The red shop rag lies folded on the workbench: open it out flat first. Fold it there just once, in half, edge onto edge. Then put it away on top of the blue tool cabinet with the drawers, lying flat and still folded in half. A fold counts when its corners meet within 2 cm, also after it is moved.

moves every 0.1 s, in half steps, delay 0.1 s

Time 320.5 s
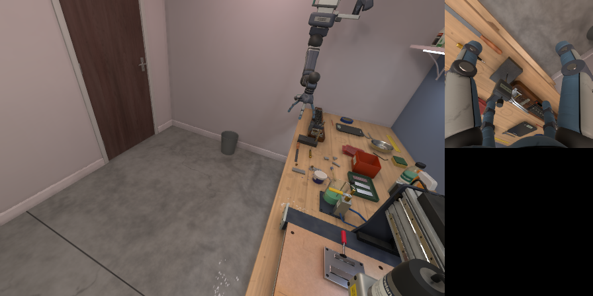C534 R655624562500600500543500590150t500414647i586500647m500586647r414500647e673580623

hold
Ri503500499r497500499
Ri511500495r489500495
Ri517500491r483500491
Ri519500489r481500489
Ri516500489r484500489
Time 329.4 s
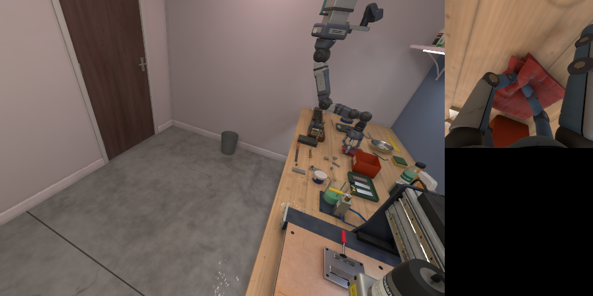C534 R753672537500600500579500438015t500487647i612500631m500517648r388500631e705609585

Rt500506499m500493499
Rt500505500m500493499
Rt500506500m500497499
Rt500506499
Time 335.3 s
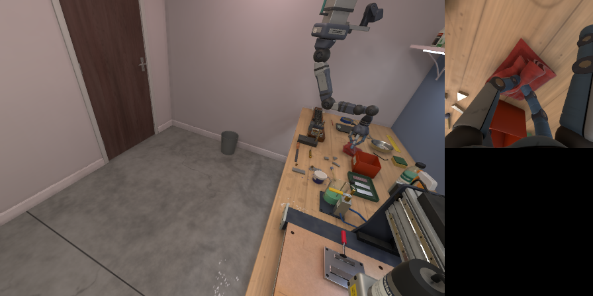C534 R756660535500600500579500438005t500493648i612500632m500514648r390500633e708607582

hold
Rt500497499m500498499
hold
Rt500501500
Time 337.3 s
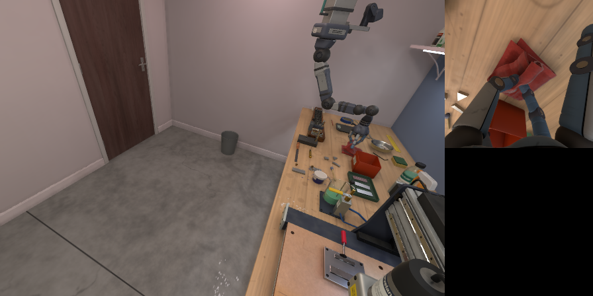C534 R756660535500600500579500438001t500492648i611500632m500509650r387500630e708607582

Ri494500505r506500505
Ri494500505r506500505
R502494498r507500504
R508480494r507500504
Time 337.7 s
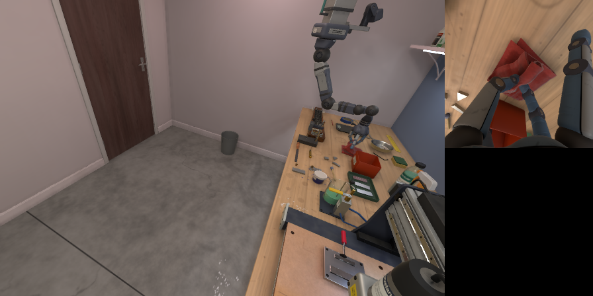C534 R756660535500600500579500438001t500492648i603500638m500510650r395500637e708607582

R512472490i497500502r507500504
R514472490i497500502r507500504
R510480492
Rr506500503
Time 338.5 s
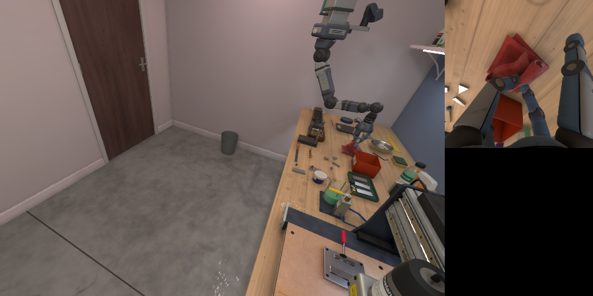C534 R758654533500600500579500438001t500492648i599500641m500510650r409500645e711604579

R520474497500498500500
R542446495498494498500
R554430493490492492500
R552428497486492486500
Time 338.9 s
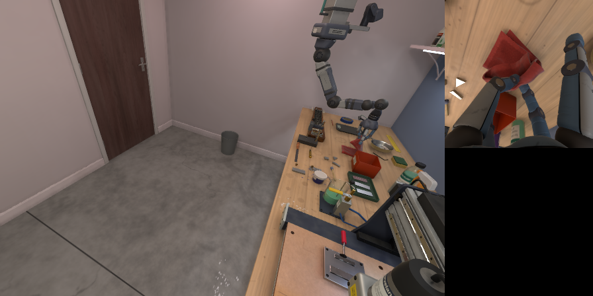C534 R764646532502600499580498441001t500492648i599500641m500510650r411500646e715602577

R556426497484492482500
R560428502485492480500
R562436518486490482500
R561446536488490484500
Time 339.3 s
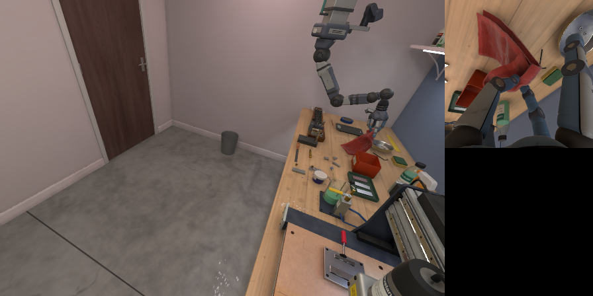C534 R777630532516598487582480447001t500493648i599500641m500510650r411500646e720599577

R561456554492490486500
R558468566496488488500
R556474569498488492500
R554474567500488494500
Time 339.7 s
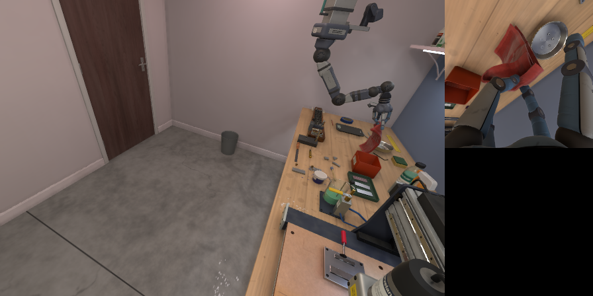C534 R791621545527595484584469455001t500493648i599500641m500510650r411500646e725598582

R548478559500490494500
R537484545500492496500
R519490525
hold
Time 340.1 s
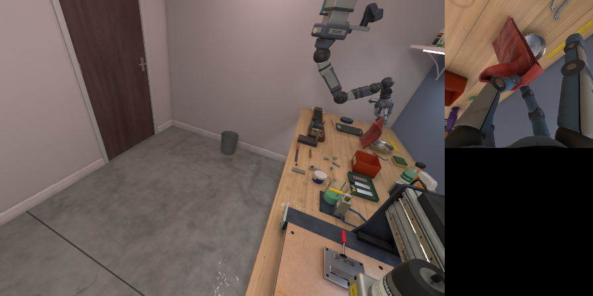C534 R801617556531594486586466461001t500493648i599500641m499510650r411500646e731596587

R500500500502500498500
hold
hold
hold
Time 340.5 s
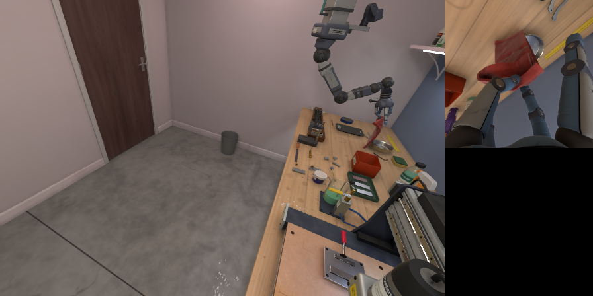C534 R801617557531594486586466461001t500493648i599500641m500510650r411500646e731596588

hold
hold
hold
hold
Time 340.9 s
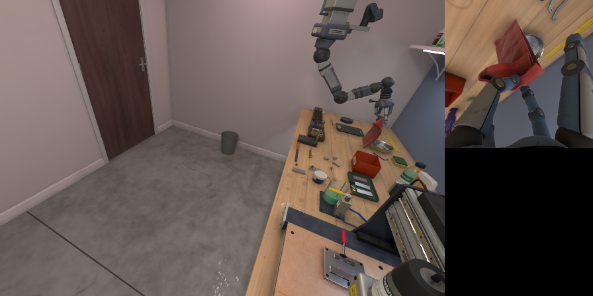C534 R801617557531594486586466461001t500493648i599500641m500510650r411500646e731596588

hold
hold
hold
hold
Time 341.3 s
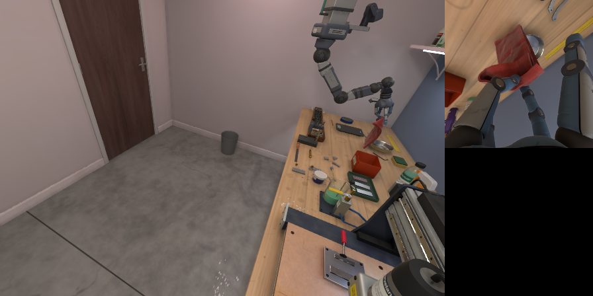C534 R801617557531594486586466461001t500493648i599500641m500510650r411500646e731596588

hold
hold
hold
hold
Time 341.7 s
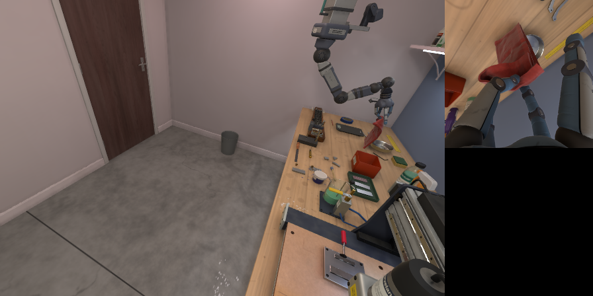C534 R801617557531594486586466461001t500493648i599500641m500510650r411500646e731596588

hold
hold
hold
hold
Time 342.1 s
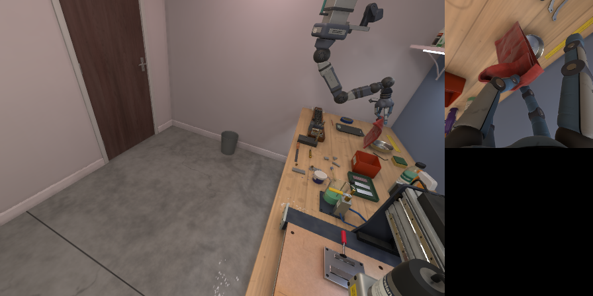C534 R801617557531594486586466461001t500493648i599500641m500510650r411500646e731596588

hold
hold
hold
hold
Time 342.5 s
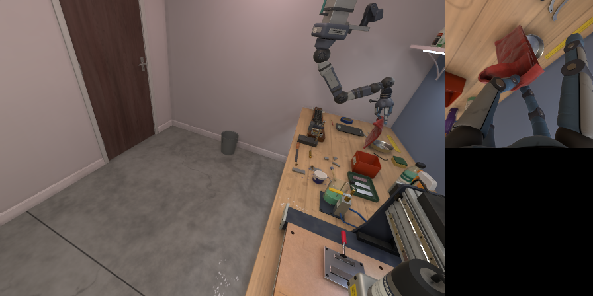C534 R801617557531594486586466461001t500493648i599500641m500510650r411500646e731596588

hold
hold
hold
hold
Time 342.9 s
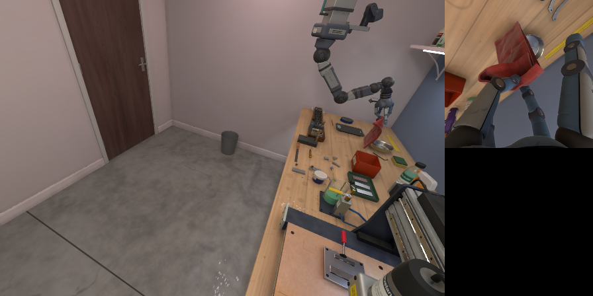C534 R801617557531594486586466461001t500493648i599500641m500510650r411500646e731596588

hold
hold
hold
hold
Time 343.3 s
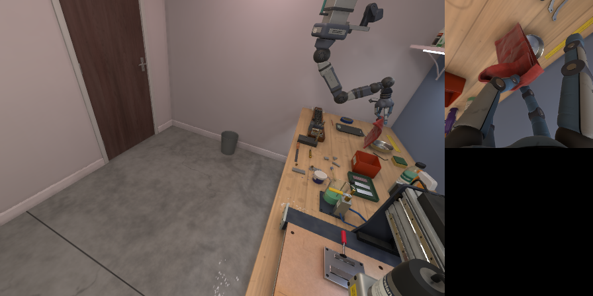C534 R801617557531594486586466461001t500493648i599500641m500510650r411500646e731596588

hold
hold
R502492500496492500500
R504484498490482498500
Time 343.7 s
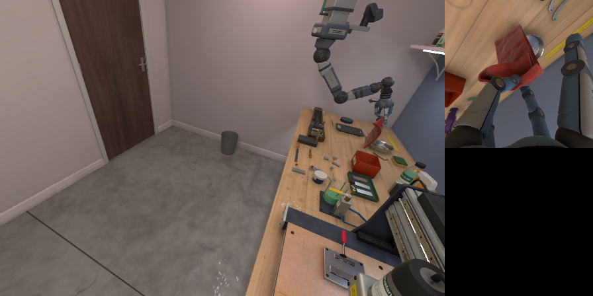C534 R801616557531594486586466462001t500493648i599500641m499510650r411500646e731596588

R504482498490478498500
R504484498492480498500
R504488498494488500500
hold
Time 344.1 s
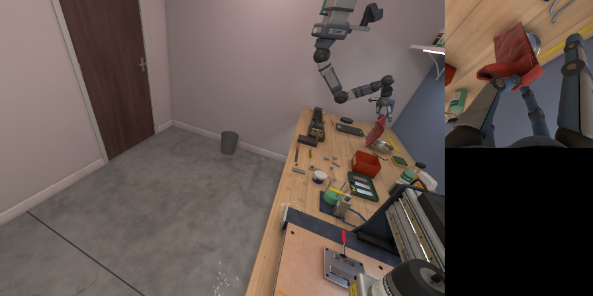C534 R802613556535592485590462478001t500493648i599500641m499510650r411500646e731595587

hold
hold
hold
hold
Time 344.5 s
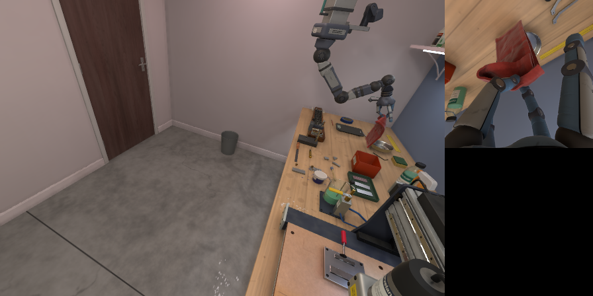C534 R802613556535592484590463478001t500493648i599500641m499510650r411500646e732595587

hold
hold
hold
hold
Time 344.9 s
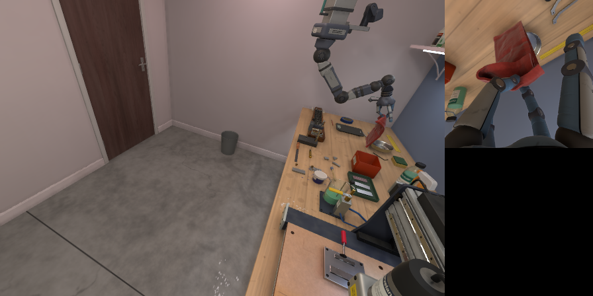C534 R802613556535592484590463478001t500493648i599500641m499510650r411500646e732595587

hold
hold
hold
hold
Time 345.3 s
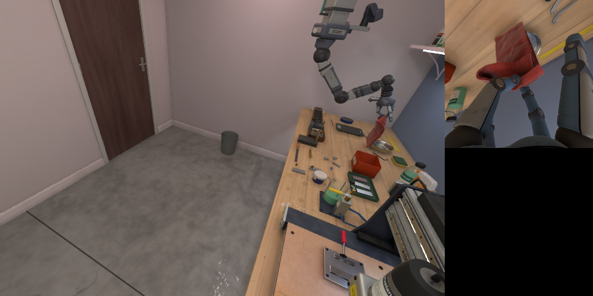C534 R802613556535592484590463478001t500493648i599500641m499510650r411500646e732595587

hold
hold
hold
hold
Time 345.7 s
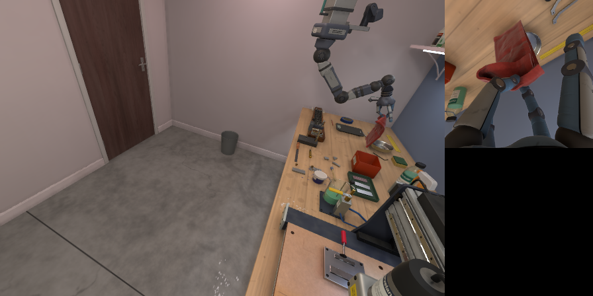C534 R802613556535592484590463478001t500493648i599500641m499510650r411500646e732595587

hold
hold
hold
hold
R508502498500498500500
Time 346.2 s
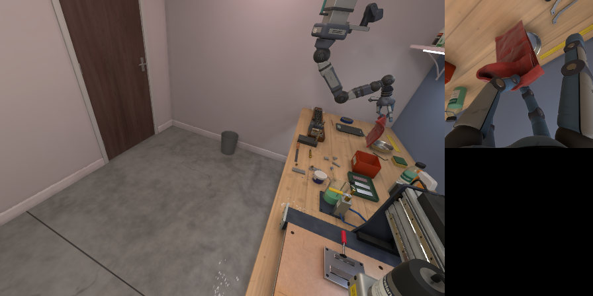C534 R802613556535592484590463478001t500493648i599500641m499510650r411500646e732595587

R516504494498496500500
R520506493498496500500
R512510496
R480526507502502504500
